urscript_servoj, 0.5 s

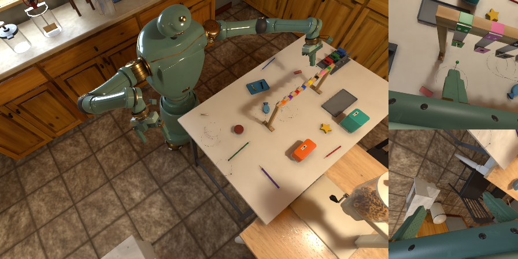R joints 135 70 -89 111 -126 114 -134, 511 -362 310, 48 -1 -87, 61 73 33, 110. L joints 78 70 -37 66 107 -104 -156, 576 612 186, 48 0 -88, 4 -100 2, 0. Torso joints 235. Base. Camera 973 -417 1153, -41 22 -88, 57 82 -6
servoj([2.3492, 1.2272, -1.5600, 1.9371, -2.1980, 1.9932, -2.3309]) # right
rq_move(0) # right
servoj([1.3661, 1.2187, -0.6385, 1.1533, 1.8642, -1.8084, -2.7237]) # left
rq_move(255) # left
set_torso([0.235])
set_base([0.000, 0.000, 0.0000])

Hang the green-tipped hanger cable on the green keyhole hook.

servoj([1.3728, 1.1626, -0.6363, 1.0893, 1.8041, -1.7614, -2.7781]) # left
rq_move(254) # left
set_base([0.000, 0.000, 0.0005])
